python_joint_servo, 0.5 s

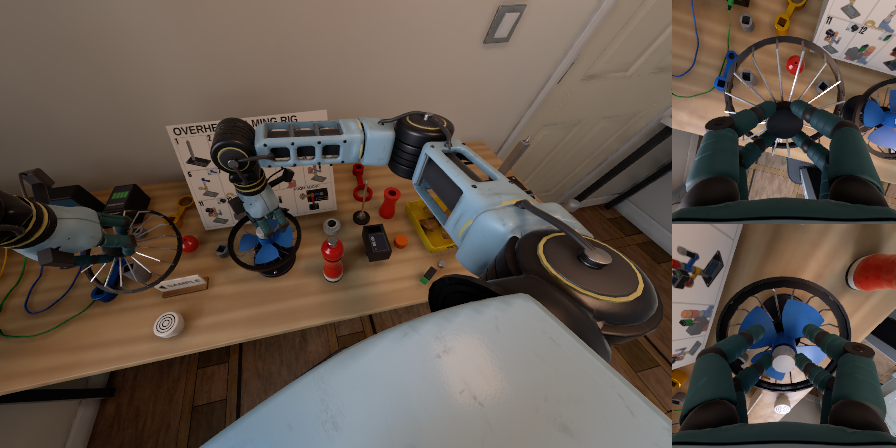R joints 81 27 -83 96 -97 94 57, 465 -63 946, 0 0 -100, -98 -19 0, 38, tips 19 -27 131, 19 27 131, -19 18 131, -19 -20 131. L joints 84 56 -72 118 -105 90 -36, 497 197 1037, 37 -3 -93, -9 -100 0, 13, tips 20 14 129, 19 -15 130, -19 -16 130, -19 16 130. Torso joints 698. Base. Head -31 54. Camera 116 -37 1388, 50 -30 -81, -52 -85 0
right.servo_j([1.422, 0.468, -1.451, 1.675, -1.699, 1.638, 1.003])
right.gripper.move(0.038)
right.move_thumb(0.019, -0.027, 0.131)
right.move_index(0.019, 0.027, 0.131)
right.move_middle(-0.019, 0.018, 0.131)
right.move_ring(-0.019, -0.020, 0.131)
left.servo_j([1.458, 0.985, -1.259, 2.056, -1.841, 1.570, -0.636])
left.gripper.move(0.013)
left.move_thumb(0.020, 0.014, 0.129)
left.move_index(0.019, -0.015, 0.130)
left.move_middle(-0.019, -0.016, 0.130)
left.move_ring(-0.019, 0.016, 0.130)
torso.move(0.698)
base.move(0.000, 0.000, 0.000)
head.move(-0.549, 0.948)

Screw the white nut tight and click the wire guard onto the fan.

right.servo_j([1.416, 0.470, -1.445, 1.686, -1.703, 1.645, 1.187])
right.move_middle(-0.019, -0.005, 0.120)
right.move_ring(-0.019, 0.003, 0.121)
left.servo_j([1.458, 0.987, -1.258, 2.058, -1.841, 1.570, -0.635])
left.gripper.move(0.000)
left.move_thumb(0.018, -0.007, 0.119)
left.move_index(0.019, 0.019, 0.109)
left.move_middle(-0.019, 0.019, 0.108)
left.move_ring(-0.019, -0.018, 0.109)
